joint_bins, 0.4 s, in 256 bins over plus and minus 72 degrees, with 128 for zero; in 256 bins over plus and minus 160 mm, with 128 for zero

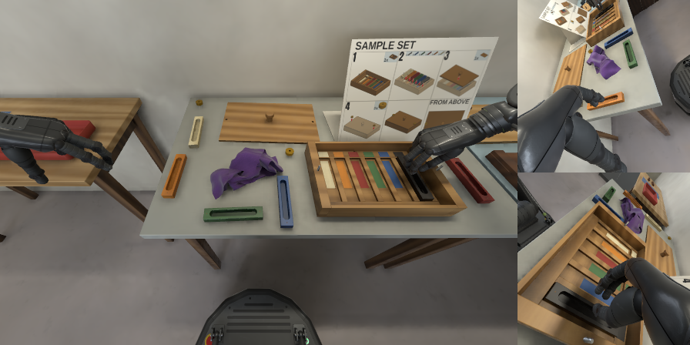R joints 92 71 -80 73 123 -89 -87, 479 -431 62, 1 -1 -100, 1 100 -1, 12, tips 15 33 124, 24 61 125, 7 60 126, -10 40 61, -21 40 56. L joints 68 87 -41 105 122 -83 -50, 399 377 155, 0 0 -100, -34 94 0, 96, tips 15 12 123, 23 -106 124, 6 -106 125, -10 -40 66, -21 -38 60. Torso joints 175. Base. Head 0 43. Camera 161 0 466, 60 0 -80, 0 -100 0

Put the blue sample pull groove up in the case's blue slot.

139 130 125 151 130 133 151 33 128 128 128 128 128 128 128 128 128 128 128 130 128 128 130 129 128 129 128 128 127 128 255 128 128 128 128 128 128 128 128 128 128 128 128 128 128 128 126 128 128 128 128 128
